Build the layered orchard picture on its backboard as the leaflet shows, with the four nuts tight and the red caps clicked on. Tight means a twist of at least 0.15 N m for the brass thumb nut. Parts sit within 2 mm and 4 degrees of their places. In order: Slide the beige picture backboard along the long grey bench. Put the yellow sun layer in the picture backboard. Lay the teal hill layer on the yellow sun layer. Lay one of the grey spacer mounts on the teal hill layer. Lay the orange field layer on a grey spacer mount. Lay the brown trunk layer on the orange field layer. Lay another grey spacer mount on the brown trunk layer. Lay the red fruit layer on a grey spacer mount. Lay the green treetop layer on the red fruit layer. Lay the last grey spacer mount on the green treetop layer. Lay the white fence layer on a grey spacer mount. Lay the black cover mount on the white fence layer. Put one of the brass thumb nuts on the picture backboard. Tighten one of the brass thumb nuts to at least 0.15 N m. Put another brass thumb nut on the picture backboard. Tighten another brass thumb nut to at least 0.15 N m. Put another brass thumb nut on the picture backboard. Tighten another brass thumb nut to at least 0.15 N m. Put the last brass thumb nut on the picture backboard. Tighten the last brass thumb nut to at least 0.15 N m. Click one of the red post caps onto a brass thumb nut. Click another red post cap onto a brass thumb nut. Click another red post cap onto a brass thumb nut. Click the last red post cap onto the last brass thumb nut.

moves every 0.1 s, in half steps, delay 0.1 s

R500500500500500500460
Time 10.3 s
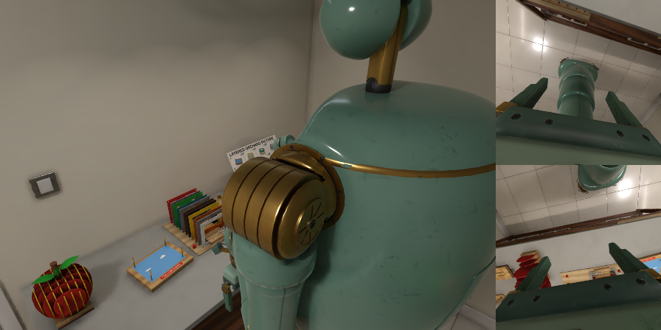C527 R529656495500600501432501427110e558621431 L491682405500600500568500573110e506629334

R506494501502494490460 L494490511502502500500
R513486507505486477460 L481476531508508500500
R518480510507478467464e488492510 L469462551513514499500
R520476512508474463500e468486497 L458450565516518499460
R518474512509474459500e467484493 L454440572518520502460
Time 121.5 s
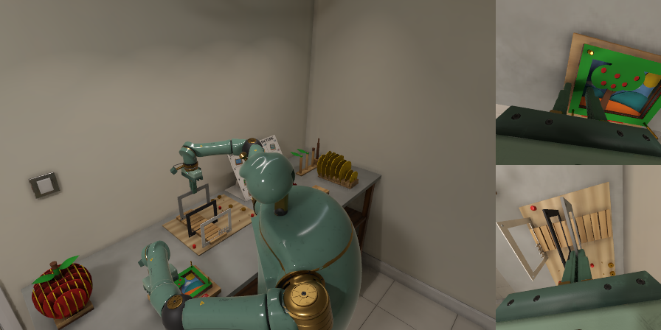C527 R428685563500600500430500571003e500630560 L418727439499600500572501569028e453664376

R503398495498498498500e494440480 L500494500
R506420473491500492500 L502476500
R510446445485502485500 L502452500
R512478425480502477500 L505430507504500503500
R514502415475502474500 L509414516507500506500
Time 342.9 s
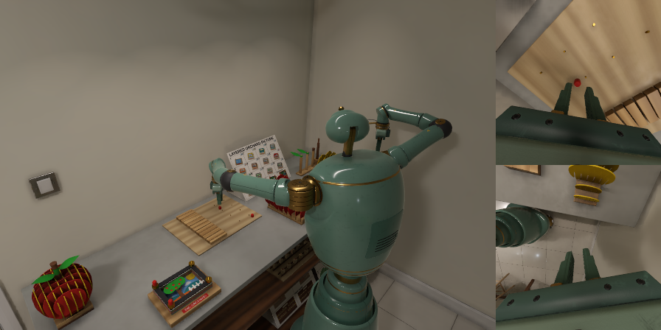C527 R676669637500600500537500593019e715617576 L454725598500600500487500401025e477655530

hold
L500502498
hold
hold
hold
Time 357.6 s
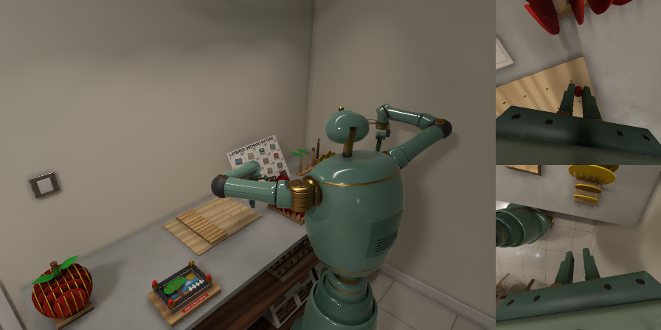C527 R676669637500600500537500593019e715617576 L498716578500600500522500402015e469651513

L460450438
L449480420
L445496413
L445500411
L445500411
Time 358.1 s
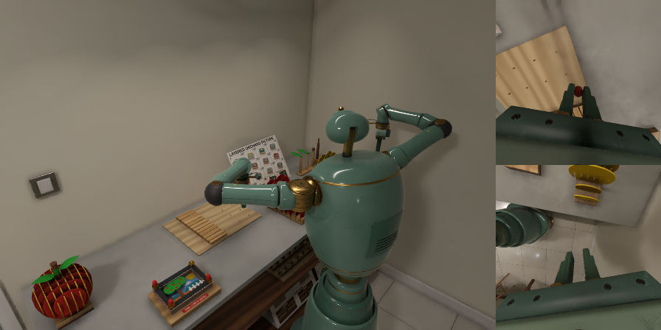C527 R676669637500600500537500593019e715617576 L486707559501600500522500402015e465646492

L445500411
L444502408
L446502409
L445500411
L445500413
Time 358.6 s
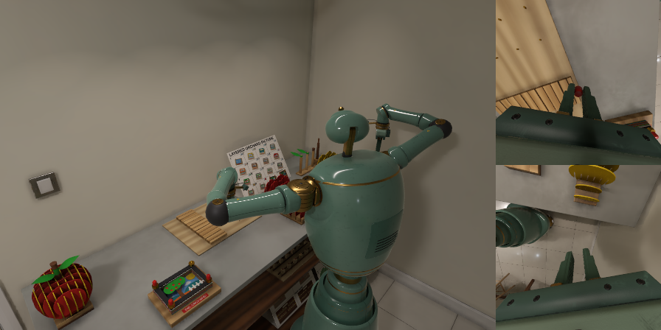C527 R676669637500600500537500593019e715617576 L470707532501600500522500402015e472650459

L445500413
Re500500500 L443500410e541512431
L445500411e542516437
L445500413e538514447
L445500413
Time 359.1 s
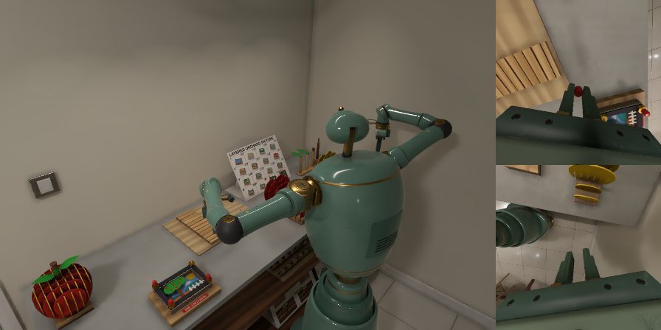C527 R676669637500600500537500593019e715617576 L454707508501600500522500402015e483653441

L444500415
L445500413
L446500415e529514471
L454506425e518516483
L463514441
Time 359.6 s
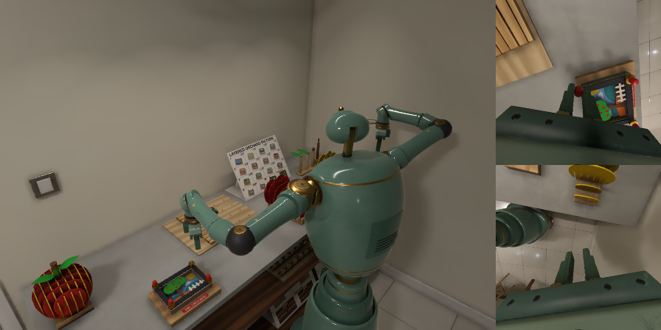C527 R676669637500600500537500593019e715617576 L441708486501600500522500402015e490655434

L478520467
L492522488
L498514500
L500508500
L500504500502500500500
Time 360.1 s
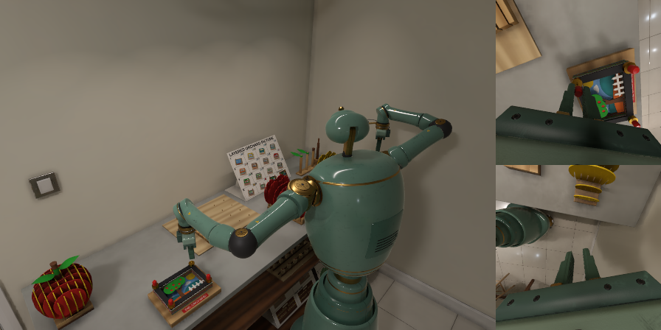C527 R676669637500600500537500593019e715617576 L437713480501600499522499402015e491656433

hold
L502500500
hold
hold
hold
L498502500
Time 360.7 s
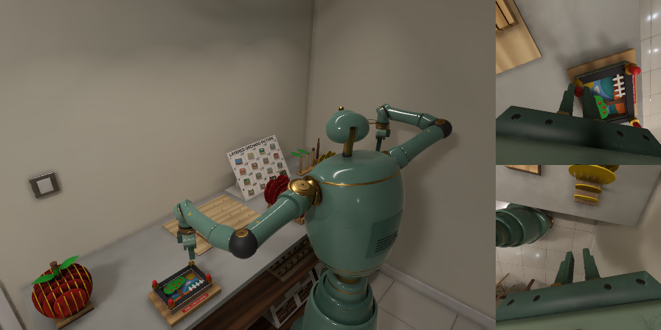C527 R676669637500600500537500593019e715617576 L437713480500600500522500402015e491657432

L498506500
L498508500
L498508502
L498510502
L496510499
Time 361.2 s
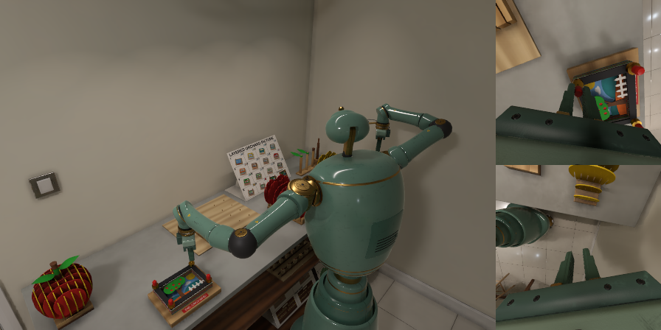C527 R676669637500600500537500593019e715617576 L436715480500600500522500402015e491657433

L496508499
L498510500
L500510500
L502508500
L502510500
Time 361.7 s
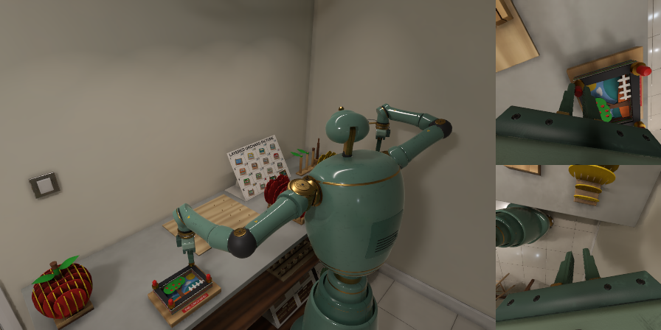C527 R676669637500600500537500593019e715617576 L436718480500600500522500402015e490657433

L500510498
L500510500
L500510500
L500514500e502508500
L500518500e500508502
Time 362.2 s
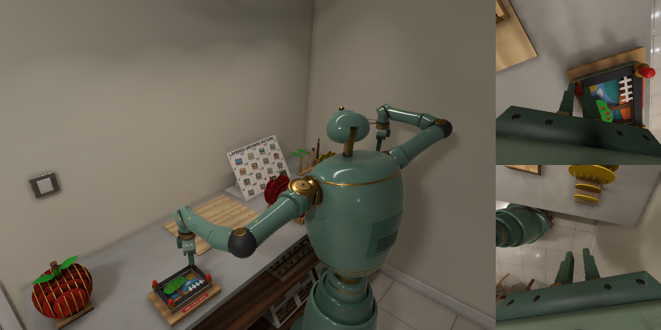C527 R676669637500600500537500593019e715617576 L436720480500600500522500402016e490657433

L498502500e500498498
L500498500
hold
hold
hold
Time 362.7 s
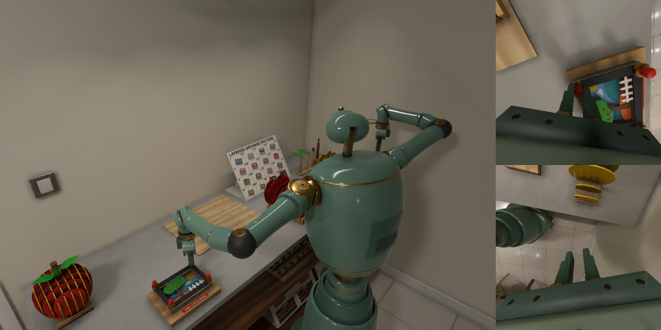C527 R676669637500600500537500593019e715617576 L436720480500600500522500402016e490657433

hold
L502498500
hold
hold
hold
hold
L502498500500500500510
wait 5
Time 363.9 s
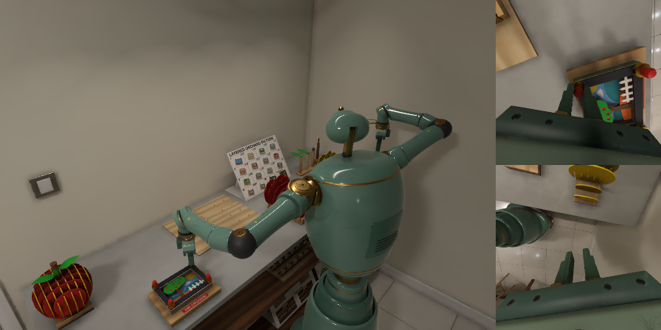C527 R676669637500600500537500593019e715617576 L436720480500600500522500402026e491657433

L500488500
L500468500
L502444502
L503424505
L512422521498500500534
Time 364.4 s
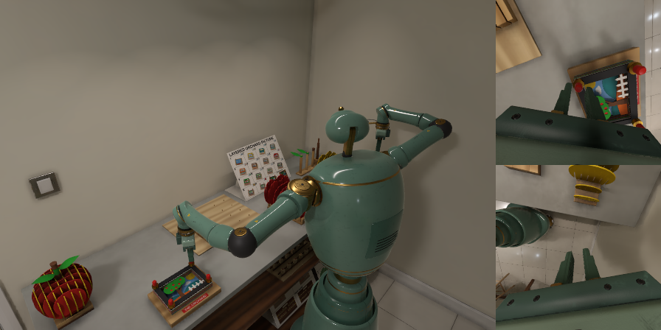C527 R676669637500600500537500593019e715617576 L436711481500600500522500402025e491655433

L527436545e485486513
L538450563e479490520
L542458572e477490524
L544464573
L542468570
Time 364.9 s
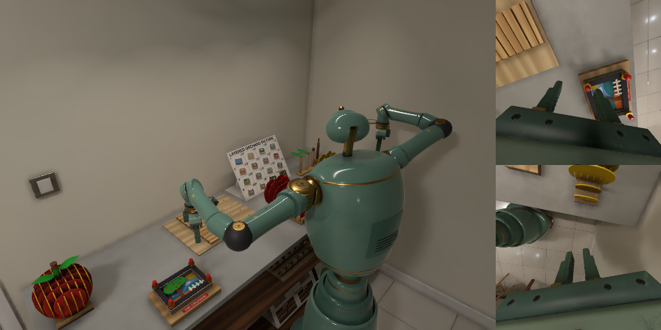C527 R676669637500600500537500593019e715617576 L445695495500600500522500402059e486651438

L535474558
L524482540
L514488523
hold
hold
